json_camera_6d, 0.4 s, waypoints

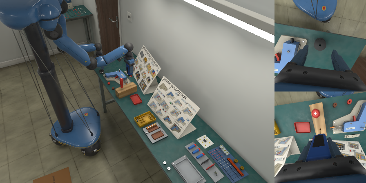R -67 -186 1726, 0 74 68, -55 -56 61, 46. L -373 -262 2054, -1 73 68, -49 -60 64, 74. Base. Camera 1289, 1 -73 -68
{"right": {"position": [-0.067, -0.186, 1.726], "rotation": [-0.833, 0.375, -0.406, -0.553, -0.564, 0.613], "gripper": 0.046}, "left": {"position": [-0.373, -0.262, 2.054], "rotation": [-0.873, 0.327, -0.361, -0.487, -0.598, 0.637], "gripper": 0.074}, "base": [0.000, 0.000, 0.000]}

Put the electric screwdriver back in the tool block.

{"right": {"position": [-0.067, -0.180, 1.732], "rotation": [-0.833, 0.375, -0.406, -0.553, -0.564, 0.613], "gripper": 0.036}, "left": {"position": [-0.374, -0.262, 2.053], "rotation": [-0.874, 0.327, -0.360, -0.487, -0.597, 0.637], "gripper": 0.074}, "base": [0.000, 0.000, 0.000]}
